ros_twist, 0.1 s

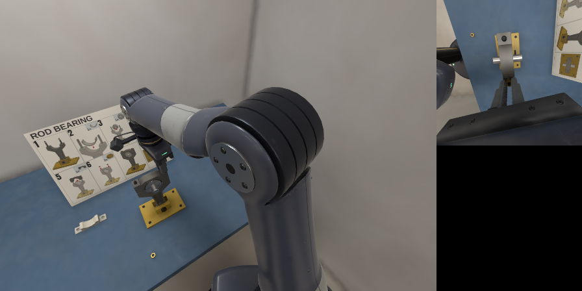R 388 349 219, 0 -1 -100, 69 72 -1, 12. Base. Head 2 45. Camera 22 158 692, 70 3 -71, 4 -100 0

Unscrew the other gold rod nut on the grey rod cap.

twist: {linear: {x: 0.000, y: 0.000, z: 0.000}, angular: {x: -0.02, y: 0.03, z: 2.01}}
gripper: {position: 0.008}
cmd_vel: {linear: {x: 0.000, y: 0.000}, angular: {z: 0.00}}
head: {pan: 0.00, tilt: 0.00}
